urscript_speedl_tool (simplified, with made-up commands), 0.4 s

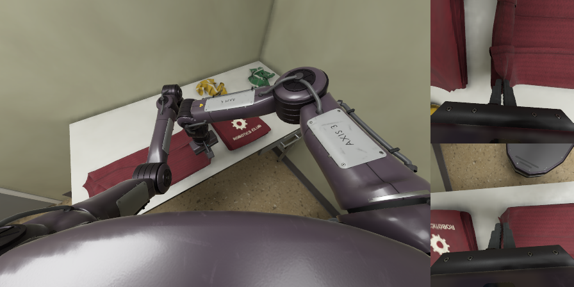R -32 602 334, 16 98 8, -85 18 -50, 4. L -150 602 522, 15 98 9, -85 18 -49, 4. Base. Head 0 57. Camera 1503, 0 84 54, 100 0 0

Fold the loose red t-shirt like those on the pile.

right: speedl(in_tool([0.000, -0.013, -0.067, 0.00, 0.00, 0.00]), a=5)
right: rq_move(255)
left: speedl(in_tool([0.000, -0.012, -0.067, 0.00, 0.00, 0.00]), a=5)
left: rq_move(243)
set_base([0.000, 0.000, 0.000])
set_head([0.00, 0.00])
